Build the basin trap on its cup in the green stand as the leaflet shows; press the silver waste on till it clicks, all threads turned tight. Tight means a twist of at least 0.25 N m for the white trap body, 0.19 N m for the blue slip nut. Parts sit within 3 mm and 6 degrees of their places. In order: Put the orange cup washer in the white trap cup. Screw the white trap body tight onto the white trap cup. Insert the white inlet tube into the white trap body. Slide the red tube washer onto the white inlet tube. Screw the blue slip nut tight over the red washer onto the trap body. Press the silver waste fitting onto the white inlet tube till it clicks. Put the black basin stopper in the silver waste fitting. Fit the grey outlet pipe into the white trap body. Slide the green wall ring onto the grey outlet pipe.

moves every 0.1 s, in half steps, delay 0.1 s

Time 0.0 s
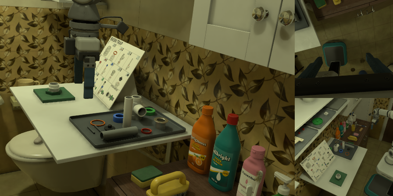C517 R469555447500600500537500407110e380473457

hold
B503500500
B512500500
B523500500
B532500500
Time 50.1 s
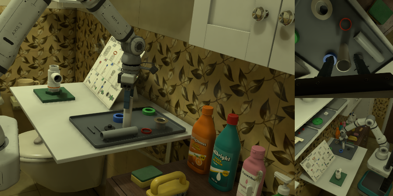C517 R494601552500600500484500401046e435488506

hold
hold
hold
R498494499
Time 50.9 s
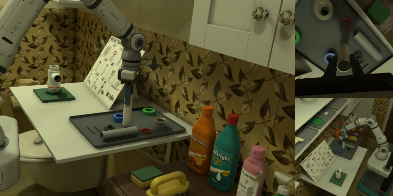C517 R493594553500600500484500401031e431485504

R450426541
R436442552
R428458560
R423470563
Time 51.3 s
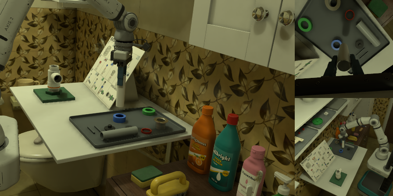C517 R482579563500600500484500401031e421482504

R420474564
R420474564
R418474563
R420474564
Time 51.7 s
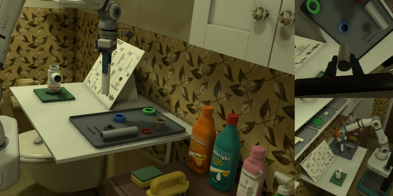C517 R465573577500600500484500401031e414481507

R420474564
R420474566
R420474564
R420474564
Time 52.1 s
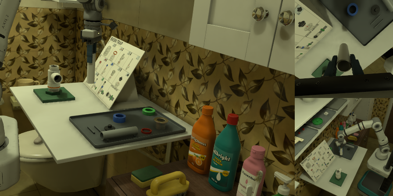C517 R447567591500600500484500401031e409482512

R420474564
R420474564
R420474564
R420476564
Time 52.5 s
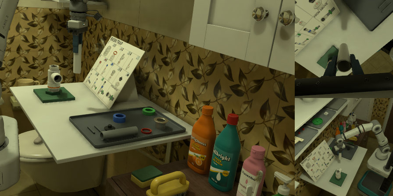C517 R430562605500600500484500401031e404485520

R420476564
R420474564
R422478564
R426484559
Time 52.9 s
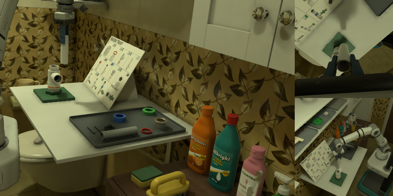C517 R413556619500600500484500401031e399490530

R444498546
R465510527
R484510512
hold
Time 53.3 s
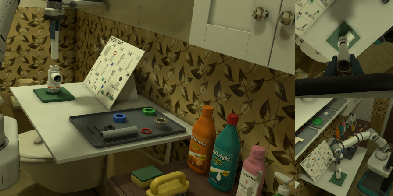C517 R402556628500600500484500401031e395495536

hold
hold
R502516499
R503532497
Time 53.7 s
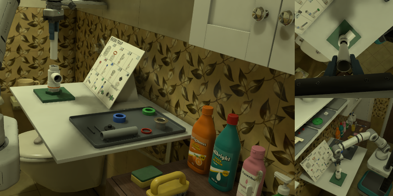C517 R402557628500600500484500401031e396495536

R502538499
R501532498
R501526498
R500518500
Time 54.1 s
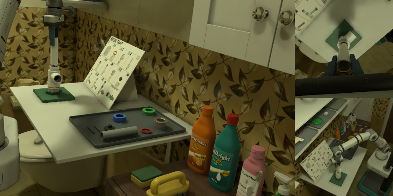C517 R403564628500600500484500401031e396495536

R500510500
hold
hold
hold
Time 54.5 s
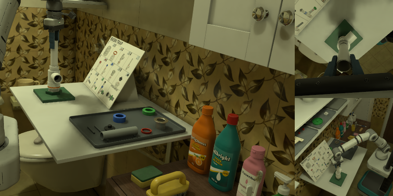C517 R403566628500600500484500401031e396495537

R500520500
R501542498
R500556500
R500556500
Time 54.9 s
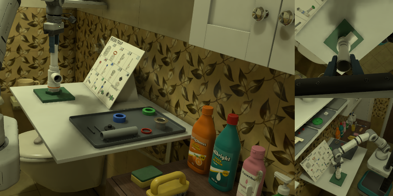C517 R403574628500600500484500401031e396496538

R499544498
R499528498
R501512498
hold
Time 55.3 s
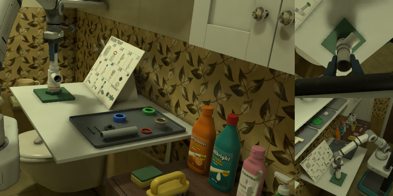C517 R403581628500600500484500401031e396497539

hold
R500502500500500500516
hold
hold
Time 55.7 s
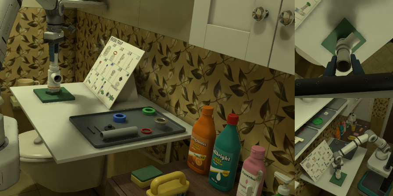C517 R403581628499600500484500401042e396497539

hold
hold
hold
R500474500
R502446499
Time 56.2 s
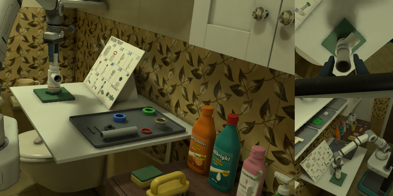C517 R403579628499600500484500401047e396497539

R508418494
R521408485500500500512
R548430466
R572466448
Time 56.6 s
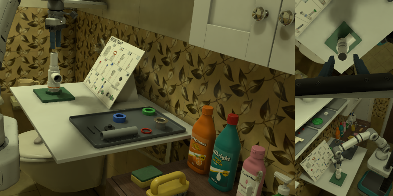C517 R408562624500600501484501401048e398492533

R585500440
R585522438
R585532438
R585534438
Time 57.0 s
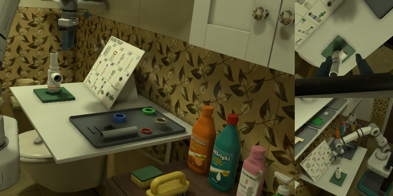C517 R426565610499600501484500401059e404486523

R585534438
R585534438
R585532438
R585534438
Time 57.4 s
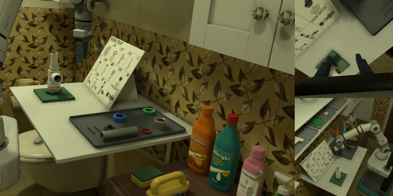C517 R445573597499600501484501401059e410484517

R585534438
R585532438
R585532438
R585534438
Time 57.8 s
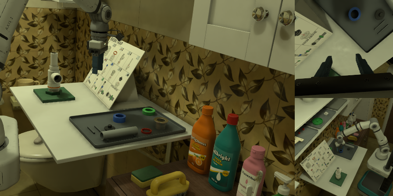C517 R463580583499600501484501401059e417484512

R585534438
R585534438
R585534438
R585534438
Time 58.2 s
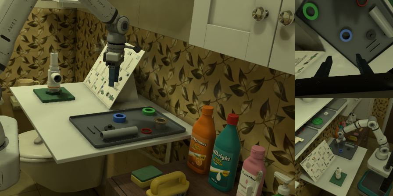C517 R482588569499600501484501401059e426486510

R585534438
R585534438
R585536440
R580540441
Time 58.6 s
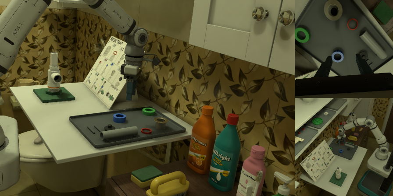C517 R500596555499600501484500401059e437490507

R572554446
R559566455
R535564473
R516550490
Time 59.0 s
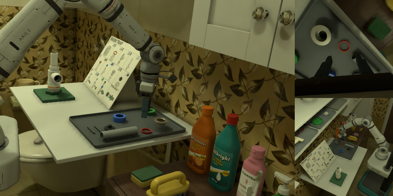C517 R513609546499600500484500401059e448497507

R503526497
hold
hold
hold
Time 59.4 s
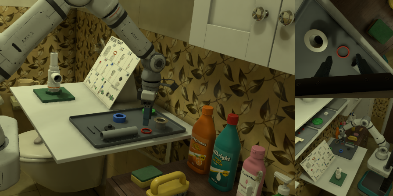C517 R513612545500600500484500401059e450499507

R499500502
hold
R500506500
R500518500
R501532502
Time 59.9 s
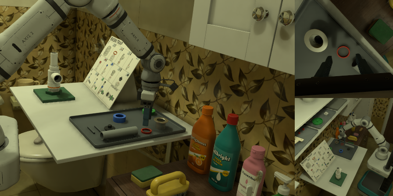C517 R514614546500600500484500401059e451499508

R501538502
R502536501
R500530500
R500520500
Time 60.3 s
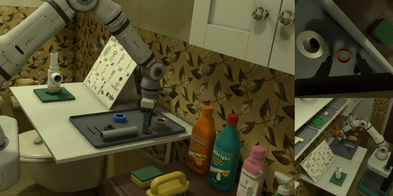C517 R514622546500600500484500401059e454503510

hold
hold
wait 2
R498500499500500500470
hold
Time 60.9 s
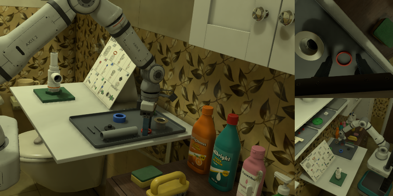C517 R514623546500600500484500401059e454504510

R500500500
hold
hold
hold
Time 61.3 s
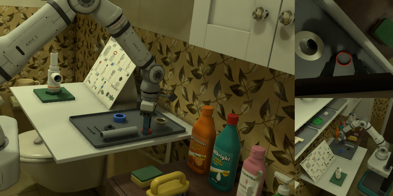C517 R514623546500600500484500401039e454504510

R500496500
R498476499
R495452503
R484428512
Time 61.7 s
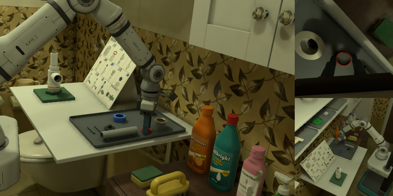C517 R514619546500600500484500401039e452501509

R470418522
R450422535
R434436547
R425452555
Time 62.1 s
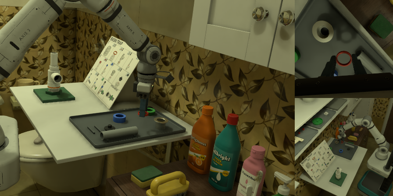C517 R506603552500600500484500401039e441493508

R420462558
R418468557
R418466559
R418466559
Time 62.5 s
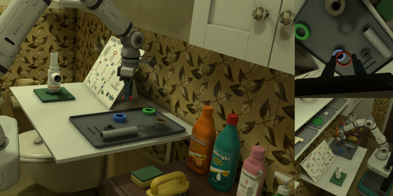C517 R488595565500600500484500401039e430488511

R420468559
R420468558
R420466558
R418466559
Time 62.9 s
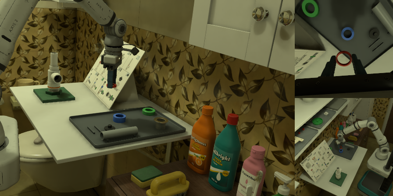C517 R471588578500600500484500401039e421485513

R418466559
R418468559
R420468559
R420468559
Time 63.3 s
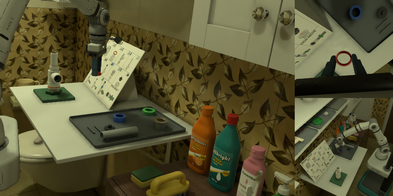C517 R453580591500600500484500401039e413485517

R418468557
R418468557
R420466559
R420468559
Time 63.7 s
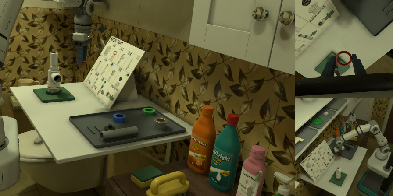C517 R435573604500600500484500401039e407486522

R418468559
R418468559
R418468557
R420472558
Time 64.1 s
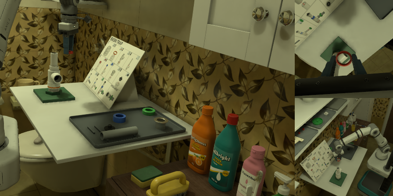C517 R418566617500600500484500401039e400490529

R423478554500500500500
R442492541
R463506526
R484508512
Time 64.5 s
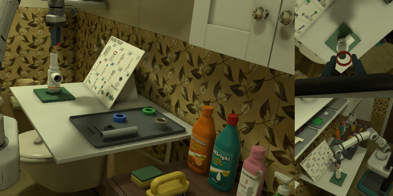C517 R403563627500600500484500401039e396495536

hold
hold
hold
R502516499502500501500
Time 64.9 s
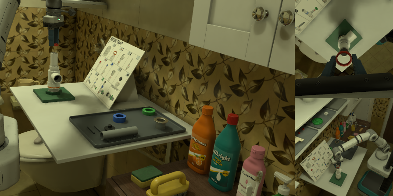C517 R402563628500600500484500401039e395495537

R502532499
R501538498502500501500
R501534498
R501526498
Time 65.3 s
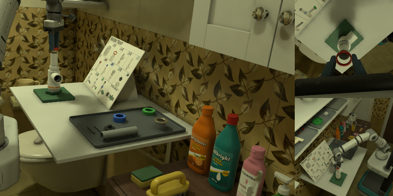C517 R403570628499600501484501401039e396495537

R500518500
R500510500
hold
hold
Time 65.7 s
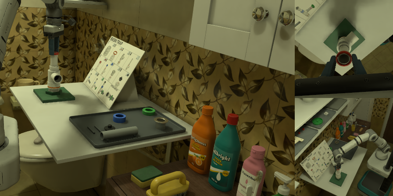C517 R403573628499600501484501401039e396496537

R501518498
R500540500
R500552500
R500552500
